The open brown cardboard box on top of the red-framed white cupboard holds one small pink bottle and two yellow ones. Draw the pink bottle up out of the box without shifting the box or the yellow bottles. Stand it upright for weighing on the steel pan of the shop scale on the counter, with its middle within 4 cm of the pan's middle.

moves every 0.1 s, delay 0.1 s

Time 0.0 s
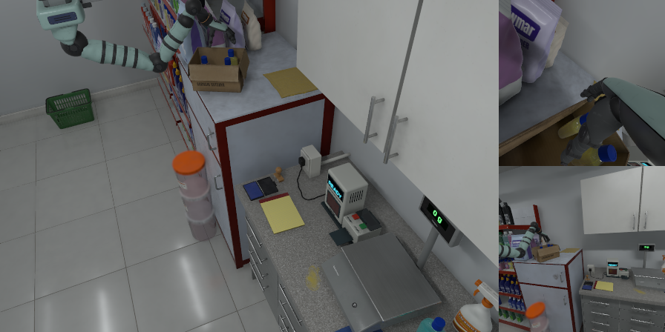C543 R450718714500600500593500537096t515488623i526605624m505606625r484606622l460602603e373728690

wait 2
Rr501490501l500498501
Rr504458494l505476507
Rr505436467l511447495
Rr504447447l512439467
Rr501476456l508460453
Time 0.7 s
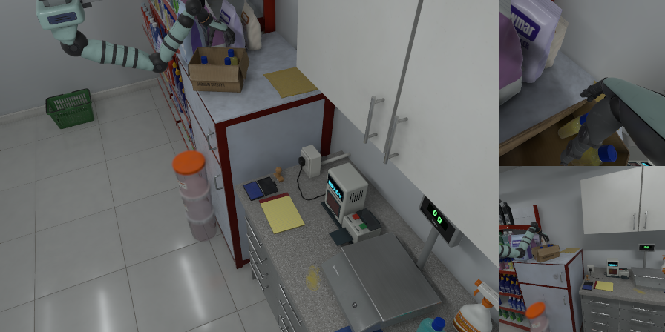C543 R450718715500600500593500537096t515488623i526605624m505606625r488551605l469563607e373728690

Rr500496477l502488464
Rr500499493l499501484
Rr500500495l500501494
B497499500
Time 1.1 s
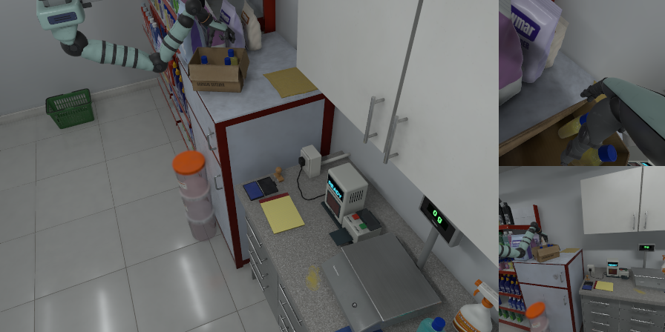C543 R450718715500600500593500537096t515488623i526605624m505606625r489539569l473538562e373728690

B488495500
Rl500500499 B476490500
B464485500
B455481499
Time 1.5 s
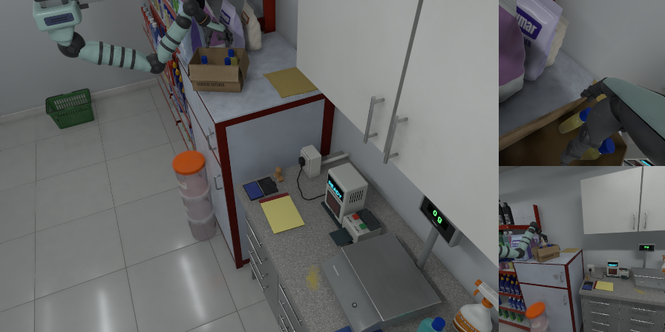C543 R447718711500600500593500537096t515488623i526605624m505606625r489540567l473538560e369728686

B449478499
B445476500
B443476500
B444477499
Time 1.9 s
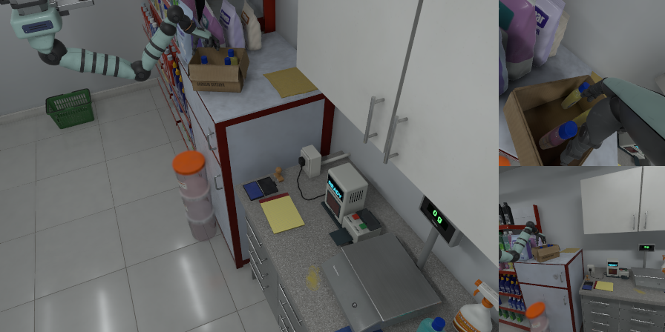C543 R430718694500600500593500536096t515488623i526605624m505606625r489540567l473538560e352728669

B447478499
B454481500
B463485500
B473489500
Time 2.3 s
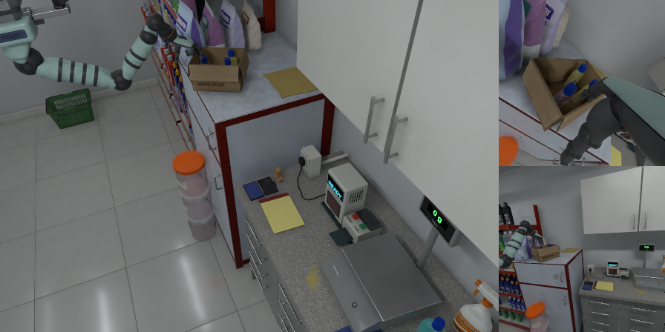C543 R411718676500600500593500536096t515488623i526605624m505606625r489540566l473538559e334728651

B485493500
hold
hold
hold
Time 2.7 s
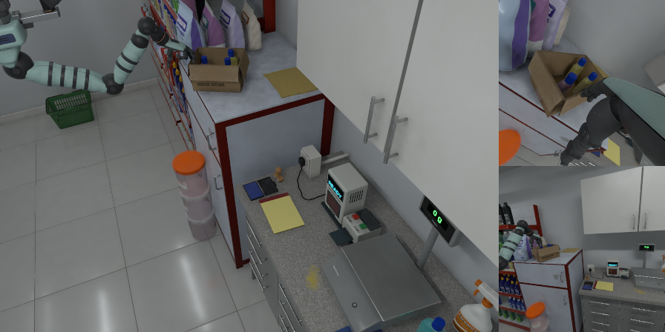C543 R405718670500600500593500536096t515488623i526605624m505606625r489540566l473538559e328728645

hold
hold
R502497502500499496500t500503501i500498501m500497500
R504493504499498492500t500506501i499494501m500494500
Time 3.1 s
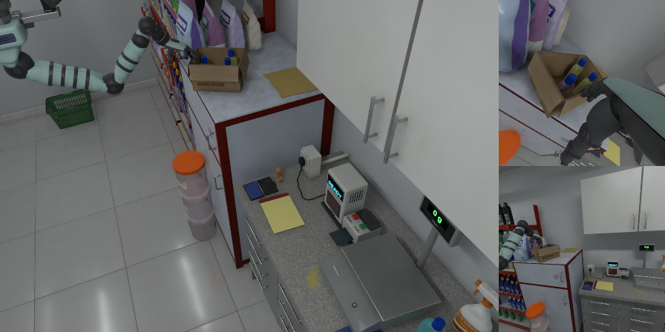C543 R406718670501600500593499536096t515488623i526605624m505606625r489540566l473538559e328728646

R506490506498496488500t500509501i499491501m500491500
R508487508497495485500t500510501i499490500m500489500
R509487509496494484500t500510500i499490500m500489500
R509486510495493484500t500511500i499490500m500489500
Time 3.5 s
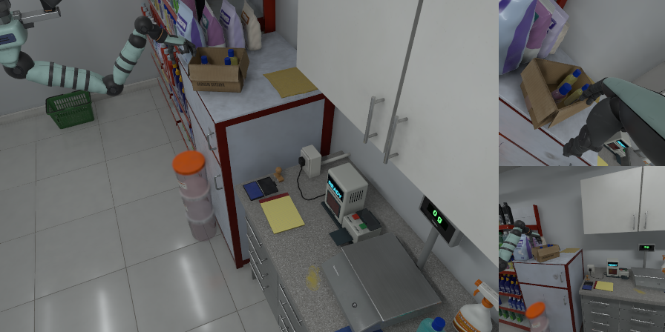C543 R409713673520598497589483543081t515498625i525594626m505595625r489540566l473538559e326730647

R509488511493492485500t500501500i500499500m500499500
R509490512492491486500t500511500i500494500m500494500r500500498l500500499
R508492512491490487500t500501500i500499500m500499500r500500499l500499500
R506493513490490488500t500503500i500496500m500495500l500500501
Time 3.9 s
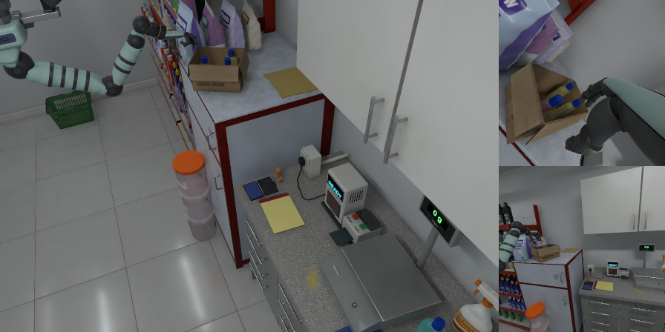C543 R414708678542590491577470556065t515507625i524587626m505588625r489540566l473538559e325732649

R506495513489490489500t500503500i500498500m500497500l500500501
R505498513488490491500t501518499i499491500m500491499r500500498l500501498
R504500513487490492500t500501500i500499500m500499500r500500501l500500499
R504502512487490492500
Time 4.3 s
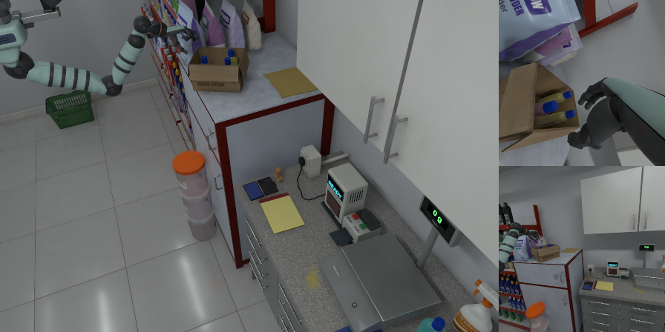C543 R418705684559579482560472574047t516518624i524581626m505581625r489540564l473538558e323733651

R503504513487490493500l500500501
R502506514487490493500
R502508515486489494500
R502511516486489495500
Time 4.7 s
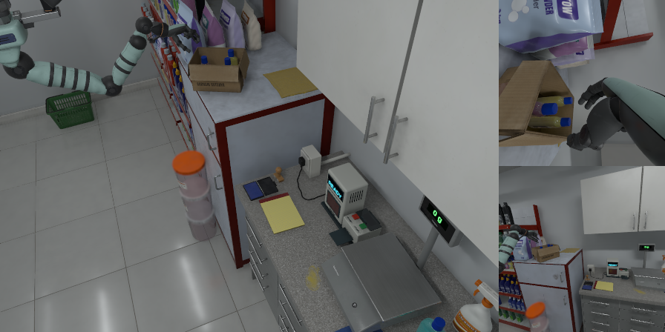C543 R419707689569569478547481586060t515509625i524584626m505584625r489540566l473538559e322734652

R503512517487490495500
R502514516489490496500
R501512513491492497500
R502510508493494498500
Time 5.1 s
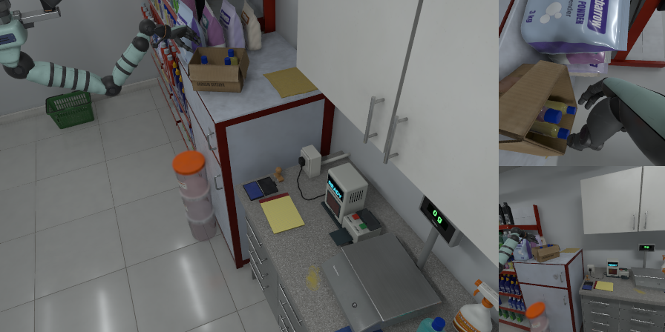C543 R421713696577559477531497595060t515509625i524584626m505584625r489540566l473538559e321735654

R500506507
R501501501499499499500
R500500501
hold
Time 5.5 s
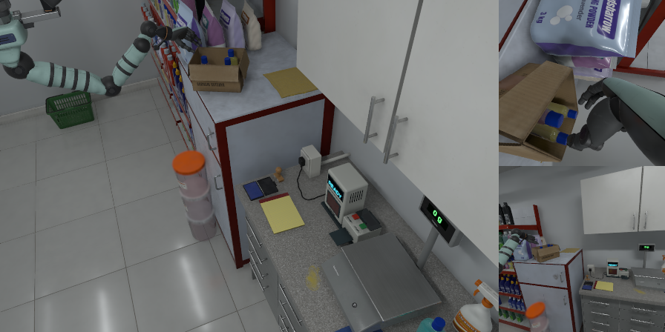C543 R421714697579557477528500596060t515509625i524584626m505584625r489540566l473538559e320736654

R500501500t500502500i500499500m500498500
R504507498t500506500i500496500m500495500
R508513496
R511518495i500495500m500495500
R512521496t500500499i500499500m500499500
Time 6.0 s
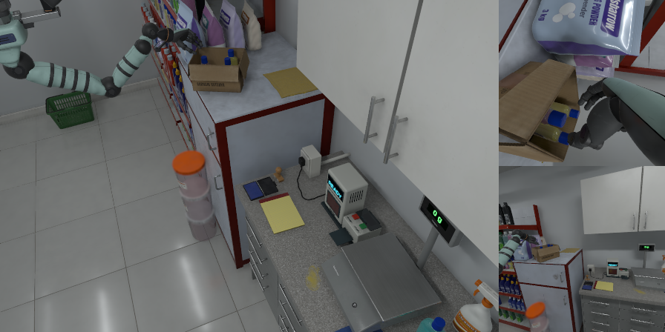C543 R423717697579557477528500596052t515513625i524581626m505580625r489540566l473538559e320737653

R510521496t500508499i500496499m500496499r500500499l500500499
R508519497t500501500i500498500m500499500r500500499l500499500
R506516498t500504500i500497500m500497500
R503512499t500498500i500500501m500501500r500500501l500500501
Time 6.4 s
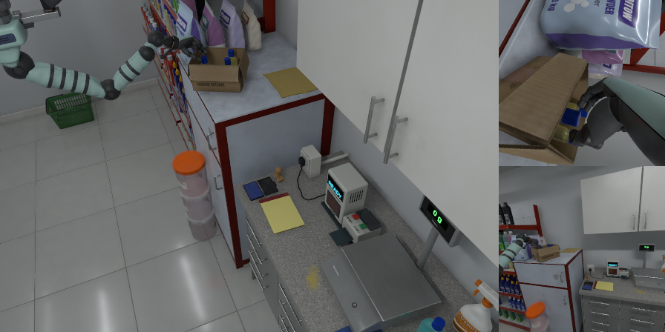C543 R427727695579557477528500596044t515518624i523577625m505577625r489540565l473537559e319739651

R502506500r500500501
Rt500498500m500501500
R500499500i500500499
hold
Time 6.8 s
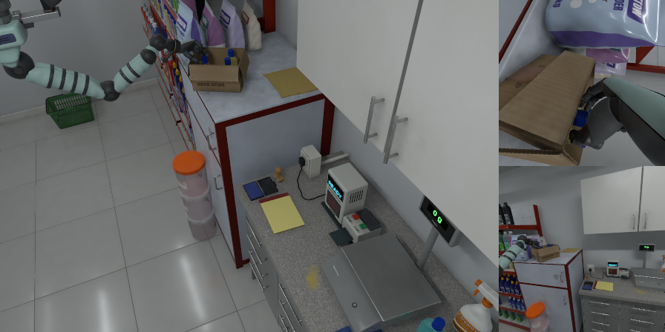C543 R428729695579557477528500596046t515517624i523578626m505577625r489540566l473538560e319740651

Rt500502500i500496499m500499500
Rt500505500i500495500m500495500
hold
Rt500504500i500496500m500495500
Rt500504500i500496500m500495500
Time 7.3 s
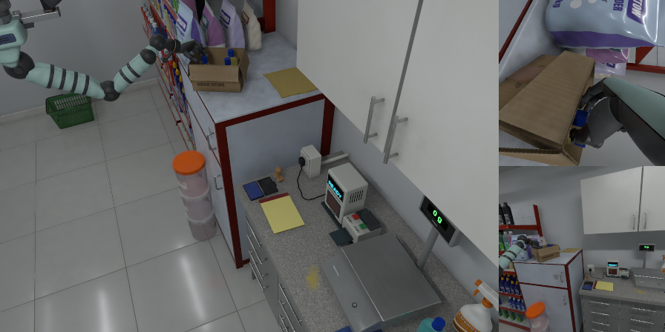C543 R428729695579557477528500596038t515520624i523573625m505574625r489540566l473538560e319740651

Ri500496500m500495500
Rt500504500i500496500m500495500
Rt500504500i500496500m500495500
Rt500504500i500496500m500495500
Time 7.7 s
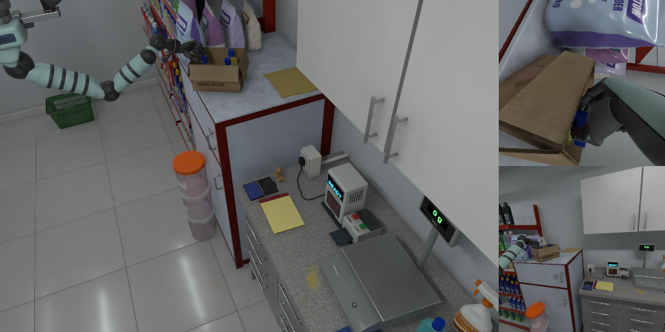C543 R428729695579557477528500596029t515524624i522569625m505568625r489540566l473538560e319740651

Rt499500500i500501500m500499500
Rt501511497i500496499m500496498r500500498l500500499
Rt502522493i499491497m500491496r500500497l500500497
R500499500t503529490i499486496m500487494
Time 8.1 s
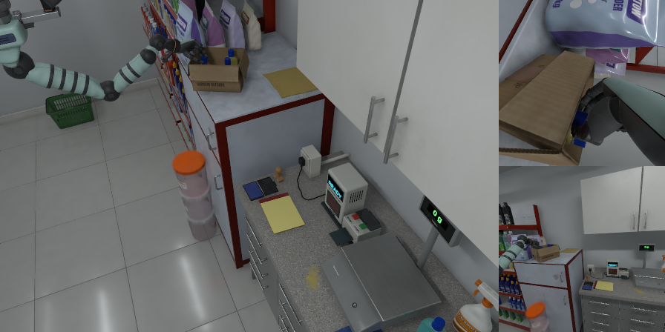C543 R428729695579557477528500596025t515526624i522567625m505566625r489540565l473538559e319740651

R500491500500501500500i499486496m500486494r500500497
R500481500i499485496m500485494r500500497l500500498
R500467501500501500500l500500498
R500458500r500500497l500500498
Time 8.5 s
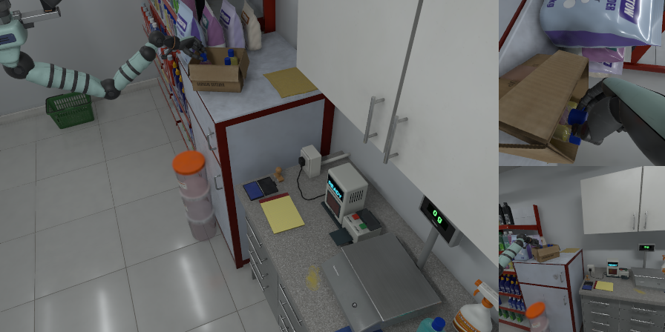C543 R428722694578557476529500596023t515528624i522566625m505565625r489540561l473538556e321736652

R501450501500502500500t503527490l500500498
R501448500r500501497l500501498
R502446498500502500500
R505447491500503500500r500501498l500501498
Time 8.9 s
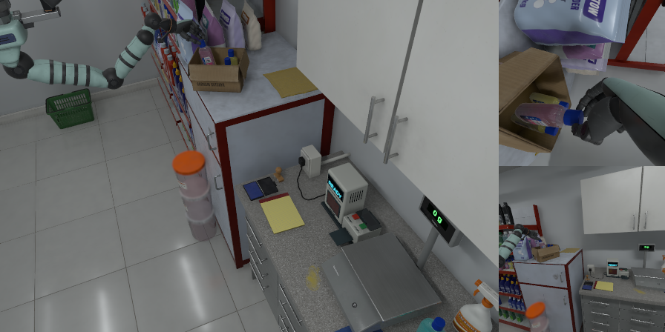C543 R428702695578557474531500595022t516528624i522566625m505564625r488541558l473538554e326726655

R507452482500504500500
R509458469500506500500i499485495r500501498l500501498
R510471459500507500500
R511483453500508500500
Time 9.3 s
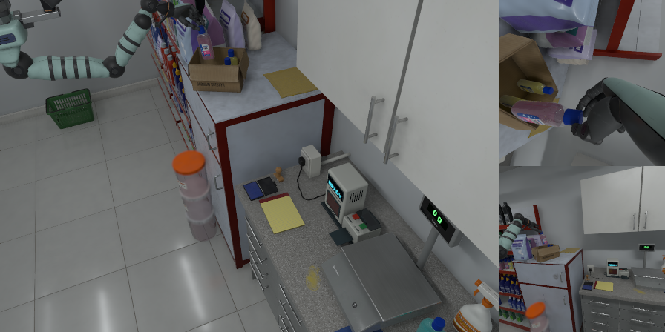C543 R432682684576558469538500592022t516528624i522566625m505564625r488542556l472539552e332711654

R511494448500508500500
R510501447500508499500
R508508448500508499500
R507513448499508500500
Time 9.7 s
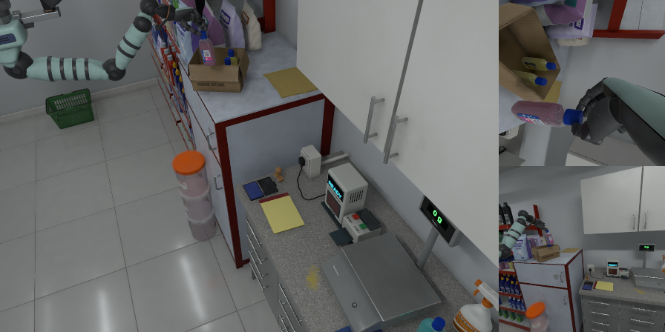C543 R436681662571558460549499587022t516528624i522566625m505564625r488542556l472540551e335709644

R505517449499508500500
R503520450500508500500
R501523451500507500500
R500525452499507500500
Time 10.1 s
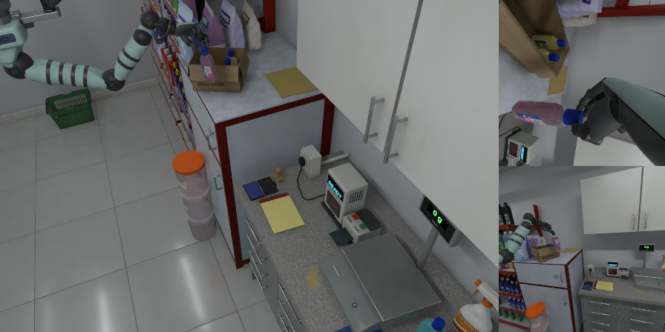C543 R438689640566558452559500581022t516528624i522566625m505564625r488542556l472540551e335716634

R498527453499507500500
R497529455500506500500e491523474
R496531456500506500500t501526490r500501500l500501500
R495533457500506500500
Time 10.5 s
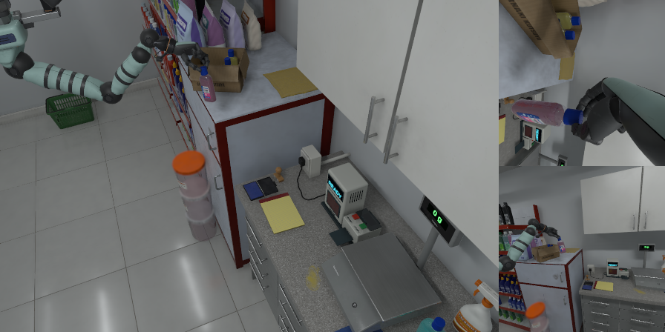C543 R437702619561558446566500575022t516528624i522566625m505564625r488542556l472540551e332726623

R495536462500505500500
R495537462499505500500
R495539464499504500500
R496541467500504499500
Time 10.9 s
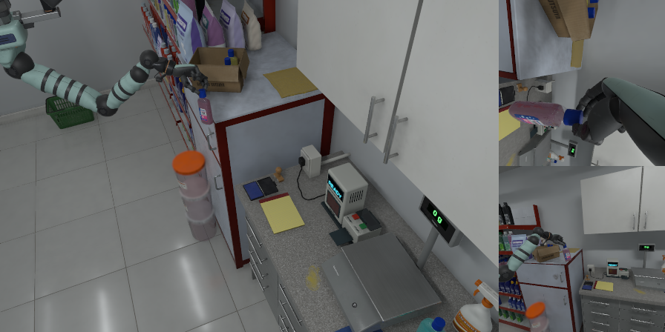C543 R435718602557557441572500570021t514528624i522566625m505564625r488543556l472540551e326737616

R497544469500504499500
R499545473500503500500
R502545475
R503544478500502500500
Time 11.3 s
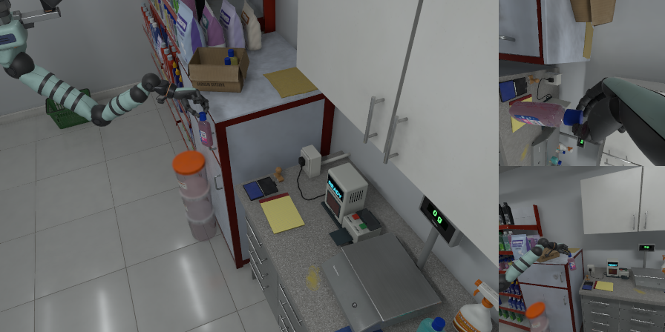C543 R434738589554558439575500566021t514528623i522566625m505564625r488543556l472540551e318746610

R503538483
R503529488
R502515494
hold
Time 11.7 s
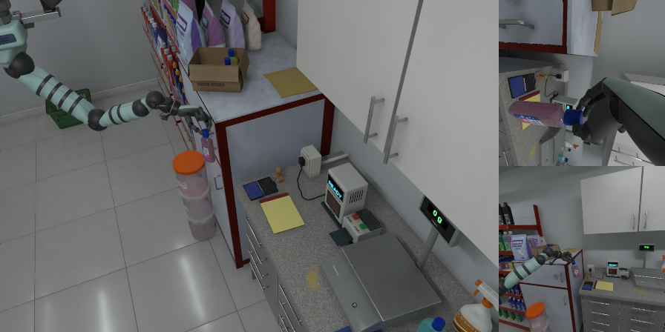C543 R435753582553558438576500565021t514528623i522566625m505564625r488543556l472540551e314751608

Rt503526491
R500499500
hold
hold
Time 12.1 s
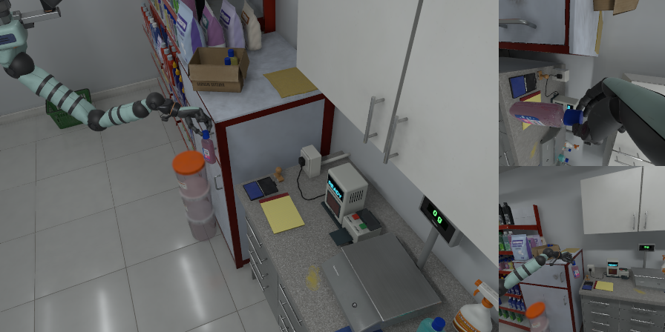C543 R435753582553558438576500565021t514528624i522566625m505564625r488543556l472540551e313751608

hold
hold
hold
hold
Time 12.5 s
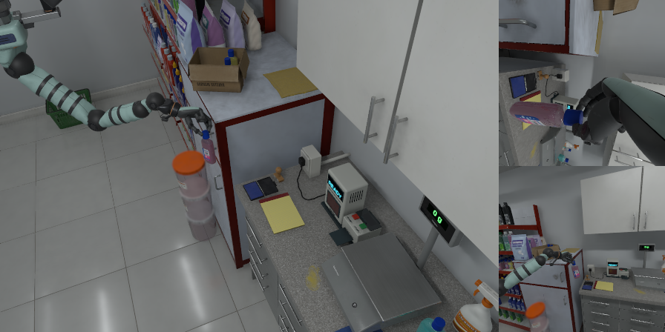C543 R435753582553558438576500565021t514528624i522566625m505564625r488543556l472540551e313751608

B501499500
B503496500
B506491500
B509485500
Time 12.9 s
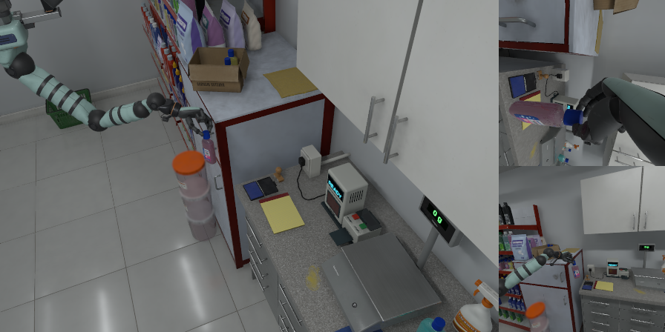C543 R436753581553558438576500565021t514528624i522566625m505564625r488543556l472540551e314751607

B512481499
B514477499
B517472500
Rt504526491 B520468500
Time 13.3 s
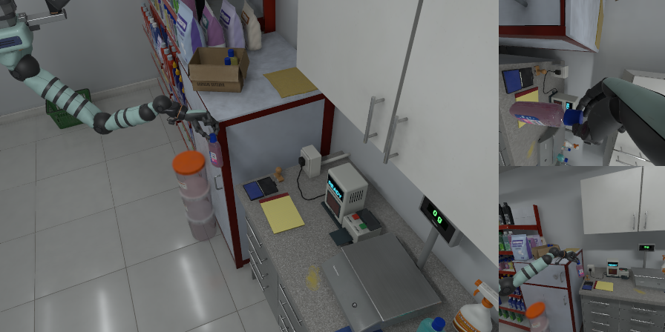C543 R445753574553558438576500565021t515528624i522566625m505564625r488543556l472540551e322751602

B522464499
B524461499
B527457499
B529454499
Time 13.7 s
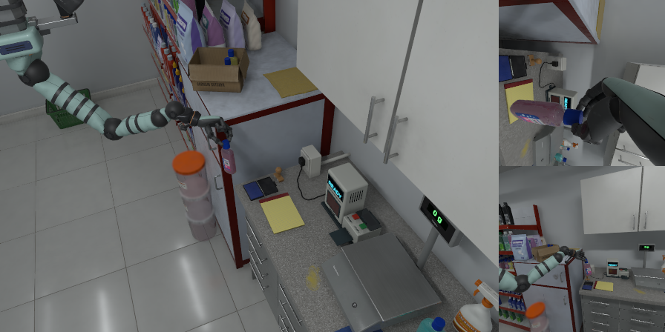C543 R460753562553558438576500564021t516528624i522566625m505564625r488543556l472540551e336751590

B530451499
B532448499
B534445499
B535443499
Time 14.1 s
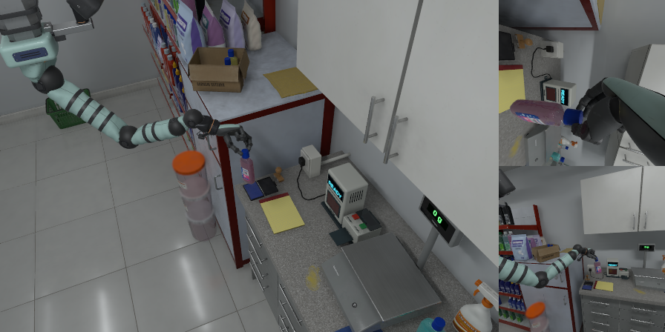C543 R481753546553558437577500564021t516528624i522566625m505564625r488543556l472540551e356751575

B536442498
B537440498
B537439499
B538438499
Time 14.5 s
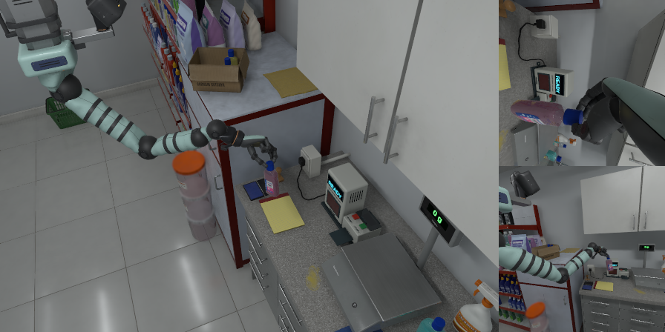C543 R505753526552558437577500564021t516528624i522566625m505564625r488543556l472540551e380751556

B538438499
B538438499
B538439499
B538439498
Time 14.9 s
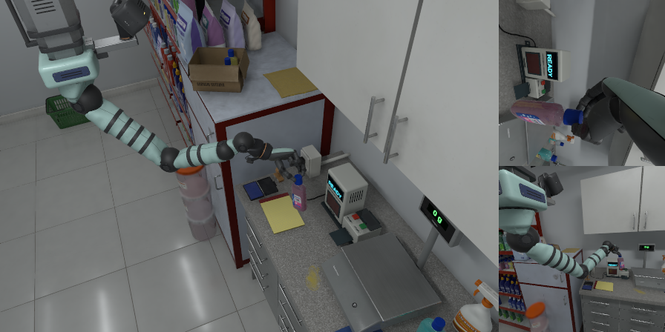C543 R530753506552558437577500564021t516528624i522566625m505564625r488543556l472540551e406751536

B537440498
B536441499
B535443499
B534446499
